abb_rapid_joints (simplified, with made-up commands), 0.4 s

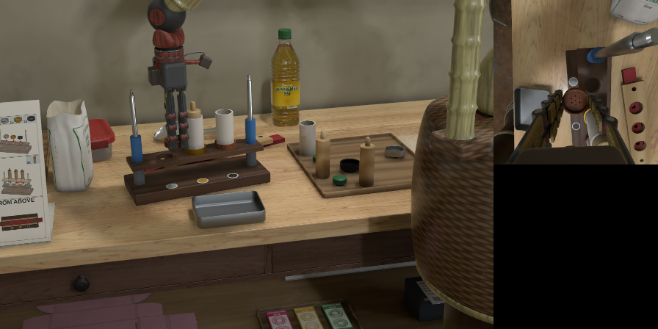R joints -37 47 24 61 0 48 -45, 611 446 150, 0 0 -100, 99 -14 0, 49. Torso joints 329. Camera -885 1020 742, 82 -42 -39, -46 -89 -3
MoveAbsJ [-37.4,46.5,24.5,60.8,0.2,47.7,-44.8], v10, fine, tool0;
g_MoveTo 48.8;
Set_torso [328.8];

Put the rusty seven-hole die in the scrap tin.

MoveAbsJ [-41.6,37.3,31.8,73.2,-0.2,37.9,-34.4], v300, fine, tool0;
g_MoveTo 39.3;
